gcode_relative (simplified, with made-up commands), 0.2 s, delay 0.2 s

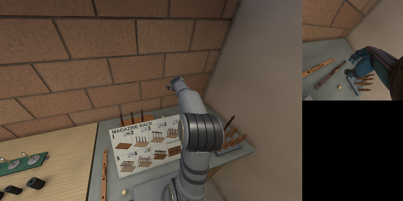R 479 -228 289, 2 -4 -100, 33 -94 5, 27, tips 12 20 104, 20 59 105, 5 60 105. Base. Camera 23 135 720, 76 -22 -61, -28 -96 0

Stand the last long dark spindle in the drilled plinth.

G91 G1 X-16.6 Y-43.3 Z-1.0 A0.0 B0.0 C0.0 S27.1
